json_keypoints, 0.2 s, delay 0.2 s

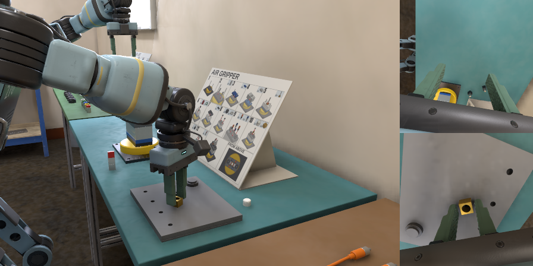R 490 -400 36, 1 0 -100, -74 -68 -1, 28. L 441 362 304, 0 0 -100, 99 17 0, 68. Base. Camera 359 -1083 381, 25 93 -28, 96 -27 -1
{"right": {"points": [488.9, -400.3, 155.5, 507.6, -384.0, 35.7, 472.2, -416.3, 35.4]}, "left": {"points": [440.9, 362.5, 424.5, 484.6, 369.6, 304.6, 398.1, 354.5, 304.3]}, "base": [0.0, 0.0, 0.000]}

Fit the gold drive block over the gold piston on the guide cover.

{"right": {"points": [489.2, -400.5, 155.5, 497.7, -393.6, 35.6, 482.9, -407.1, 35.4]}, "left": {"points": [441.1, 362.5, 424.6, 484.6, 369.4, 304.6, 398.1, 354.4, 304.5]}, "base": [0.1, -0.1, 0.000]}
